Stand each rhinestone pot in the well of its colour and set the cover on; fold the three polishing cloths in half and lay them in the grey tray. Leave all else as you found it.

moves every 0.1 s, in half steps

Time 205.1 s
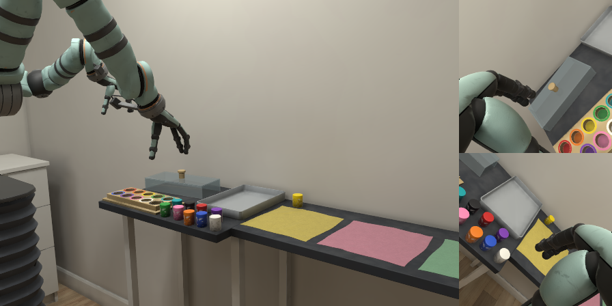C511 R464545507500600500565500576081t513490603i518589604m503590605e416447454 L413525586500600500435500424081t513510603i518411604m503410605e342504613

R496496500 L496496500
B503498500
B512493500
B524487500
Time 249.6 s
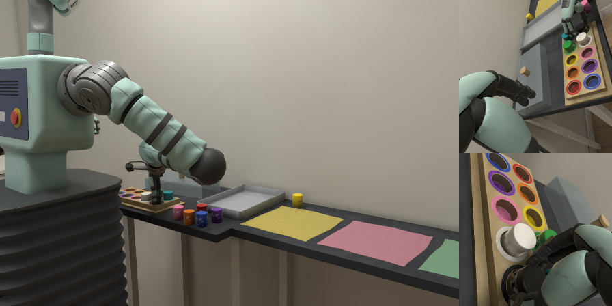C511 R440596585500600500488500599033t513516605i518561605m503562606e488553502 L366548638500600500400500509081t513510603i518411604m503410605e296554619

Rm500506500
hold
hold
hold
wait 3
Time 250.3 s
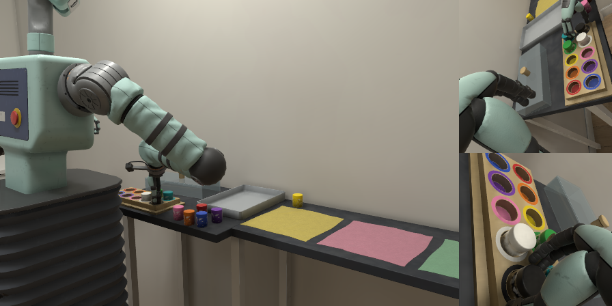C511 R440596585500600500488500599045t513510605i518568605m503568606e488553502 L366548638500600500400500509081t513510603i518411604m503410605e296554619

R499488497
R499480497
R501470498
R502462497
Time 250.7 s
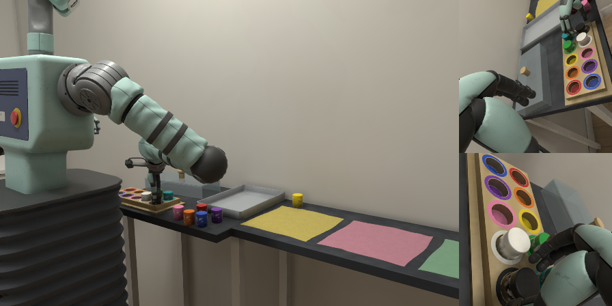C511 R440592584500600500488500599045t513510605i518568605m503568606e489552503 L366548638500600500400500509081t513510603i518411604m503410605e297554619

R506452494
R515448490
R535462476
R551480465499498502500
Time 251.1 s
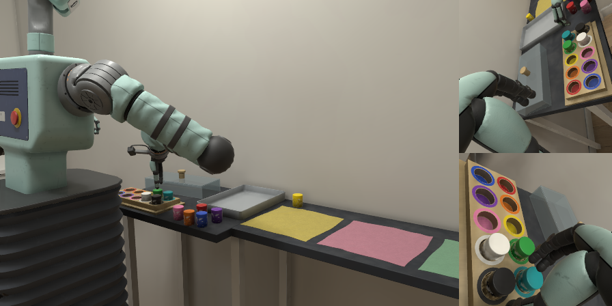C511 R444583582500600501488499599045t513510605i518568605m503568606e494545501 L366548639500600500400500509081t513510603i518411604m503410605e297554619

R559492458
R564496459500498500500
R564498459
R561498459500498500500
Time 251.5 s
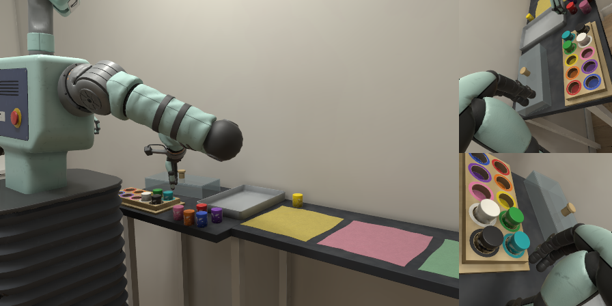C511 R458582573500600500487500599045t513510605i518568605m503568606e498534486 L366548638500600500400500509081t513510603i518411604m503410605e297554619

R561498459
R564498459500498500500
R563498460
R561498459498498499500
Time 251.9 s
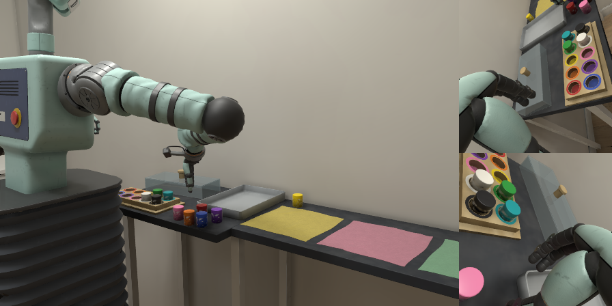C511 R472582565499600501485499599045t513510605i518568605m503568606e498521474 L366548638500600500400500509081t513510603i518411604m503410605e297554619

R561498459
R561502459500498500500
R558510460
R552522466
